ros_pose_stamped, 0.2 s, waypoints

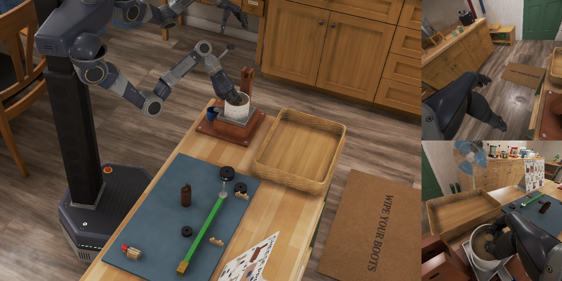R 582 31 163, 50 16 -85, 35 -93 3, 15, tips 15 30 124, 23 60 125, 6 60 125, -10 43 56, -22 42 51. L 523 348 292, 18 -27 -95, -82 -57 1, 96, tips 15 12 123, 21 -106 124, 4 -106 125, -13 -107 122, -28 -104 102. Base. Camera 695 -1633 1450, -9 73 -68, 99 15 3
right_pose: {position: {x: 0.5823, y: 0.0306, z: 0.1631}, orientation: {x: -0.946, y: -0.177, z: -0.269, w: 0.036}}
right_gripper: {position: 0.0148}
right_thumb: {thumb_x: 0.0149, thumb_y: 0.0301, thumb_z: 0.1237}
right_index: {index_x: 0.0234, index_y: 0.0601, index_z: 0.1254}
right_middle: {middle_x: 0.0062, middle_y: 0.0595, middle_z: 0.1248}
right_ring: {ring_x: -0.0101, ring_y: 0.0425, ring_z: 0.0560}
right_little: {little_x: -0.0219, little_y: 0.0416, little_z: 0.0507}
left_pose: {position: {x: 0.5233, y: 0.3484, z: 0.2919}, orientation: {x: 0.873, y: -0.458, z: 0.143, w: 0.081}}
left_gripper: {position: 0.0960}
left_thumb: {thumb_x: 0.0150, thumb_y: 0.0120, thumb_z: 0.1231}
left_index: {index_x: 0.0211, index_y: -0.1056, index_z: 0.1242}
left_middle: {middle_x: 0.0040, middle_y: -0.1062, middle_z: 0.1253}
left_ring: {ring_x: -0.0126, ring_y: -0.1069, ring_z: 0.1215}
left_little: {little_x: -0.0281, little_y: -0.1044, little_z: 0.1022}
base: {forward: 0.0000, left: 0.0000, turn_left: 0.000}

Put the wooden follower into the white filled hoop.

right_pose: {position: {x: 0.5825, y: 0.0310, z: 0.1628}, orientation: {x: -0.946, y: -0.177, z: -0.268, w: 0.036}}
right_gripper: {position: 0.0164}
right_thumb: {thumb_x: 0.0150, thumb_y: 0.0280, thumb_z: 0.1237}
right_index: {index_x: 0.0237, index_y: 0.0613, index_z: 0.1255}
right_middle: {middle_x: 0.0063, middle_y: 0.0616, middle_z: 0.1248}
right_ring: {ring_x: -0.0103, ring_y: 0.0428, ring_z: 0.0560}
right_little: {little_x: -0.0214, little_y: 0.0412, little_z: 0.0513}
left_pose: {position: {x: 0.5237, y: 0.3486, z: 0.2916}, orientation: {x: 0.874, y: -0.458, z: 0.143, w: 0.081}}
